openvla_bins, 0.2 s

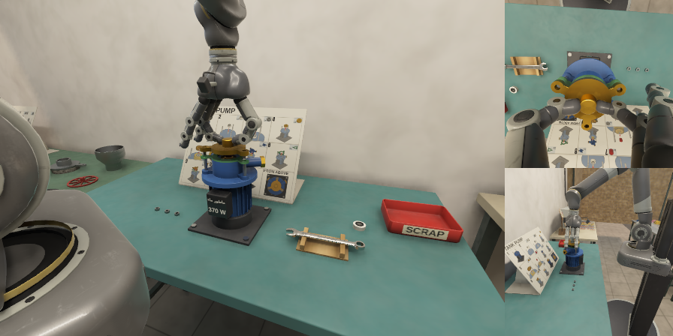R -59 -60 587, 2 93 36, -93 -12 36, 22, tips 0 -25 158, 30 105 172, 0 21 160, -30 105 172. Camera 371, -2 -93 -36

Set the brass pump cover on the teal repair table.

123 110 121 128 128 128 12 128 128 128 128 126 129 128 128 128 128 126 129
